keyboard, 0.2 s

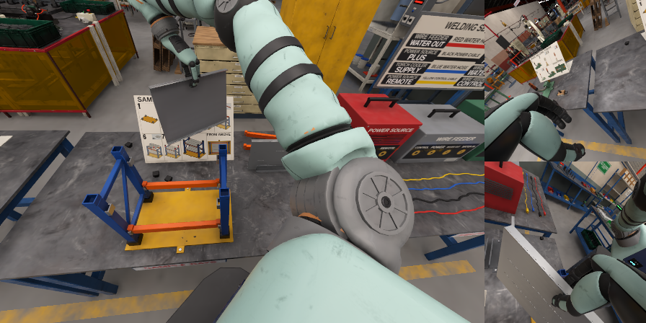R -126 235 509, 2 99 15, 73 9 -68, 0, tips 12 31 104, 17 44 105, 5 42 104. L -567 282 -128, 8 99 9, 73 0 -68, 34, tips 13 -16 104, 18 -62 105, 3 -63 105. Base. Head -49 45. Camera 1403, 5 74 67, 100 -7 0

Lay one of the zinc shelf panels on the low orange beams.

R> a15 f14 s9 e7 L> x1
